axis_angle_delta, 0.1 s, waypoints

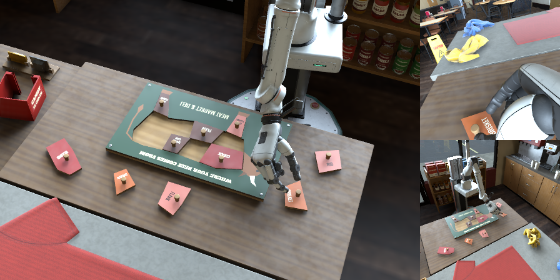R 712 28 58, 39 61 -69, 84 -54 -1, 22, tips 22 37 177, 22 98 178, 9 62 105, -14 57 94, -30 55 85. Base. Camera 1728 -87 1487, -62 -9 -78, -15 99 1

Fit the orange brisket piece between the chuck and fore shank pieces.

position: 0.9 1.7 -1.2; rotation: -0.21 0.42 -0.88 0.1; gripper: 1.7; thumb: -0.1 0.5 0.0; index: -0.1 -0.4 0.0; middle: 0.0 0.0 0.0; ring: 0.0 0.1 -0.1; little: 0.0 0.0 0.0
